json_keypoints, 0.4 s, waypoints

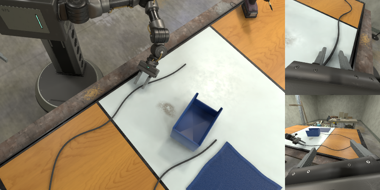R 442 -12 364, 46 87 -17, 88 -42 21, 110. L 282 591 61, 72 -39 -57, -47 -88 0, 40. Camera 955 630 1312, -44 -1 -90, -11 99 4
{"right": {"points": [387.4, -116.4, 384.9, 385.0, 15.8, 351.1, 499.7, -39.1, 377.8]}, "left": {"points": [195.1, 637.9, 129.2, 267.8, 564.6, 60.9, 296.2, 617.9, 60.7]}}

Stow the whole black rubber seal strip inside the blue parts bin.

{"right": {"points": [387.3, -116.6, 385.0, 384.9, 15.7, 351.2, 499.6, -39.3, 377.9]}, "left": {"points": [195.4, 638.4, 108.5, 268.2, 565.3, 40.2, 296.6, 618.6, 40.1]}}
